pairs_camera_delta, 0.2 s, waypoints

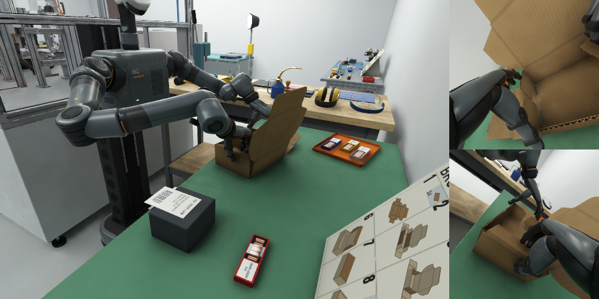R 48 11 838, 13 81 58, 66 -50 55, 44, tips 17 16 124, 26 77 125, 6 77 125, -15 77 121. L 164 -70 1014, 6 92 39, -88 -14 46, 96, tips 17 27 115, 31 -122 113, 6 -122 114, -19 -118 114. Base. Camera 1275, 3 -90 -44

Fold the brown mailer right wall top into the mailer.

R: position x=+1 y=+1 z=+0 rotation rx=+0.0 ry=+0.0 rz=+0.1 grip=-2 thumb thumb_x=+0 thumb_y=+1 thumb_z=+0 index index_x=+0 index_y=+1 index_z=+0 middle middle_x=+0 middle_y=-2 middle_z=+0 ring ring_x=+0 ring_y=-1 ring_z=+0 | L: position x=+0 y=+1 z=+1 rotation rx=+2.0 ry=-1.6 rz=+3.3 thumb thumb_x=+0 thumb_y=+3 thumb_z=-2 index index_x=+0 index_y=+0 index_z=+0 middle middle_x=+0 middle_y=-1 middle_z=-1 ring ring_x=+0 ring_y=-4 ring_z=-3 | base forward=+0 left=+0 turn_left=+0.0
